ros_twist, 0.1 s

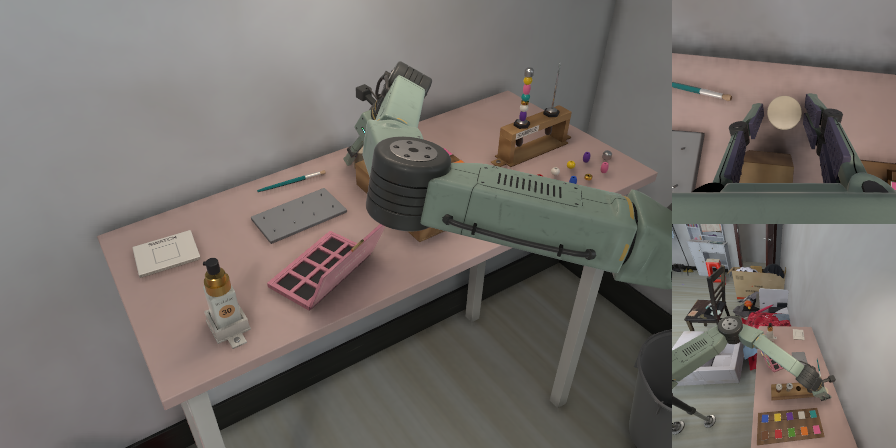R 917 34 34, 57 3 -82, 5 -100 0, 52. Base. Camera -4 620 728, 68 -38 -63, -53 -85 -7

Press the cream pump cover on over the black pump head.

twist: {linear: {x: 0.000, y: 0.000, z: 0.000}, angular: {x: 0.00, y: 0.00, z: 0.00}}
gripper: {position: 0.052}
cmd_vel: {linear: {x: 0.000, y: 0.000}, angular: {z: 0.00}}
